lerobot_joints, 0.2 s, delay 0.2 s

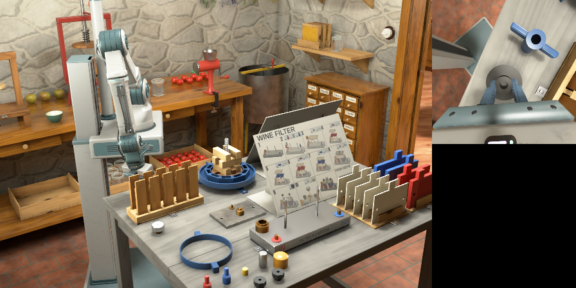R joints 99 44 9 129 3 20 -151, 86 -328 17, 13 20 -97, 84 -54 0, 33. Torso joints 602. Base. Camera 200 -2068 882, 9 93 -37, 99 -11 -2
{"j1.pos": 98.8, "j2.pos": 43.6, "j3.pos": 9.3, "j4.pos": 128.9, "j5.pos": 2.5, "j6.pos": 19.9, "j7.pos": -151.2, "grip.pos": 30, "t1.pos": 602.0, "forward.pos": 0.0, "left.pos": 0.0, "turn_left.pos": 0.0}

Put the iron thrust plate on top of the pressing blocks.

{"j1.pos": 94.4, "j2.pos": 31.8, "j3.pos": 12.5, "j4.pos": 132.0, "j5.pos": 5.1, "j6.pos": 27.7, "j7.pos": -145.3, "grip.pos": 0, "t1.pos": 602.2, "forward.pos": 0.0, "left.pos": 0.0, "turn_left.pos": 0.0}
